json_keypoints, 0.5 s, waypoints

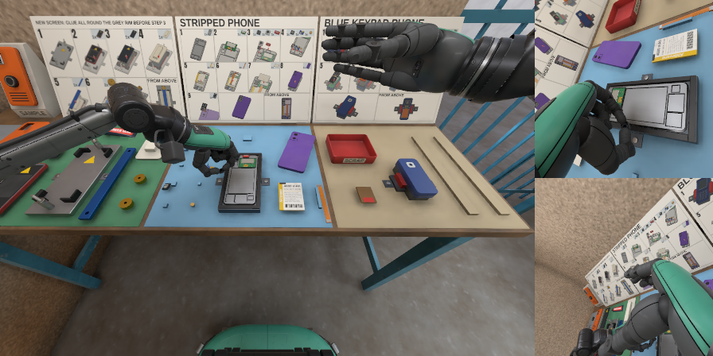R 473 -98 1137, 0 100 -1, 100 -1 -10, 96, tips 15 -12 123, 21 106 124, 4 106 125, -13 107 122, -28 104 102. L 490 110 869, 0 0 -100, -59 81 1, 2, tips 17 -34 106, 18 -57 108, 7 -45 63, -10 -43 56, -22 -42 51. Base. Head 0 38. Camera 174 0 1220, 64 0 -76, 0 -100 0
{"right": {"points": [472.4, -218.4, 1138.5, 415.1, -98.1, 1142.3, 530.6, -98.7, 1131.1], "thumb": [14.9, -12.0, 123.1], "index": [21.1, 105.6, 124.2], "middle": [3.9, 106.3, 125.3], "ring": [-12.6, 106.7, 121.6], "little": [-28.1, 104.4, 102.2]}, "left": {"points": [490.6, 109.5, 989.1, 484.0, 118.8, 869.1, 496.7, 101.3, 869.0], "thumb": [17.2, -34.1, 106.3], "index": [18.4, -56.7, 108.5], "middle": [6.7, -44.8, 63.3], "ring": [-10.1, -43.1, 55.9], "little": [-21.9, -41.5, 51.2]}, "base": [0.0, 0.0, 0.000], "head": [0.001, 0.664]}

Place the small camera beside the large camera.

{"left": {"points": [534.5, 90.3, 980.6, 534.4, 100.6, 860.6, 535.8, 80.7, 860.6], "thumb": [17.7, -41.1, 103.1], "index": [19.5, -50.6, 105.3], "middle": [6.7, -44.3, 63.7], "ring": [-10.2, -43.4, 55.7], "little": [-21.5, -41.5, 51.1]}, "base": [-0.1, 0.0, 0.000]}
